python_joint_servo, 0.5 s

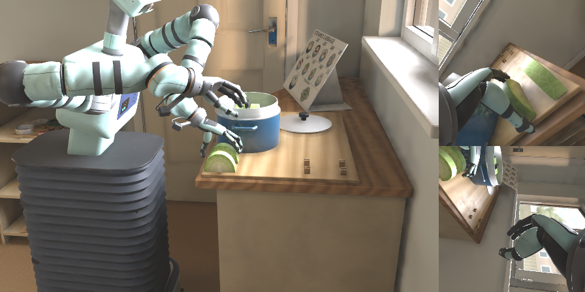R joints 98 122 -76 123 153 -27 -82, 519 -338 264, 76 0 -64, 22 94 26, 31, tips 13 18 105, 18 61 105, 3 62 106. L joints 140 12 -113 114 88 -84 165, 438 -87 40, 16 0 -99, -99 0 -16, 81, tips 13 17 100, 18 -95 100, 4 -96 102. Torso joints 131. Base. Camera 648 -1375 589, -15 92 -37, 99 15 -3
right.servo_j([1.702, 2.133, -1.323, 2.139, 2.667, -0.468, -1.431])
right.gripper.move(0.031)
right.move_thumb(0.013, 0.018, 0.105)
right.move_index(0.018, 0.061, 0.105)
right.move_middle(0.003, 0.062, 0.106)
left.servo_j([2.442, 0.216, -1.965, 1.985, 1.535, -1.461, 2.875])
left.gripper.move(0.081)
left.move_thumb(0.013, 0.017, 0.100)
left.move_index(0.018, -0.095, 0.100)
left.move_middle(0.004, -0.096, 0.102)
torso.move(0.131)
base.move(0.000, 0.000, 0.000)

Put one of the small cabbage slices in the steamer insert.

right.servo_j([1.703, 2.133, -1.324, 2.139, 2.669, -0.468, -1.432])
right.move_thumb(0.012, 0.018, 0.105)
left.servo_j([2.437, 0.210, -1.969, 1.983, 1.529, -1.461, 2.881])
left.move_thumb(0.013, 0.011, 0.102)
left.move_index(0.018, -0.093, 0.102)
left.move_middle(0.004, -0.092, 0.104)
